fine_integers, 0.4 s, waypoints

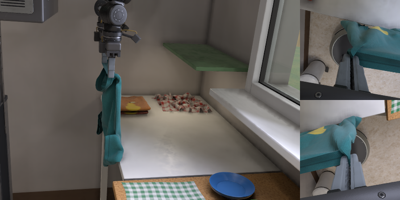R 347 -79 1062, 0 0 -100, 10 -99 0, 5. L 324 138 1063, 0 0 -100, 10 -100 0, 3. Base. Camera 316 -1285 1386, 14 94 -32, 99 -12 8
34709,-7937,106220,31362,1606,55,459,32376,13804,106288,31378,1494,53,271,0,0,0

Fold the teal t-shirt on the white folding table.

35058,-7929,111787,31334,1594,30,251,32798,13895,111939,31404,1503,28,326,-1,0,0
